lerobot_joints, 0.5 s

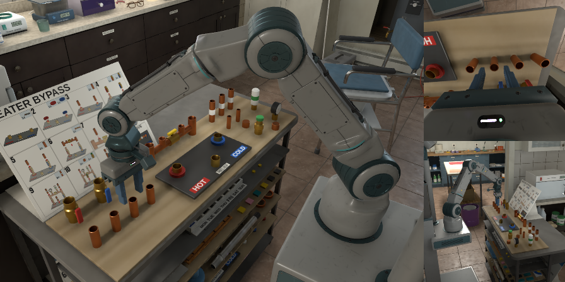R joints -38 35 -15 94 10 53 26, 541 255 87, 0 0 -100, 11 99 0, 42. Torso joints 429. Base. Camera 55 705 696, 41 -71 -58, -86 -51 2
{"j1.pos": -38.3, "j2.pos": 34.7, "j3.pos": -14.6, "j4.pos": 93.5, "j5.pos": 10.3, "j6.pos": 53.1, "j7.pos": 26.1, "grip.pos": 38, "t1.pos": 429.4, "forward.pos": 0.0, "left.pos": 0.0, "turn_left.pos": 0.0}

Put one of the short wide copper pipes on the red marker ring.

{"j1.pos": -37.8, "j2.pos": 37.5, "j3.pos": -13.8, "j4.pos": 94.9, "j5.pos": 11.1, "j6.pos": 49.0, "j7.pos": 25.5, "grip.pos": 38, "t1.pos": 429.4, "forward.pos": 0.0, "left.pos": 0.0, "turn_left.pos": 0.0}
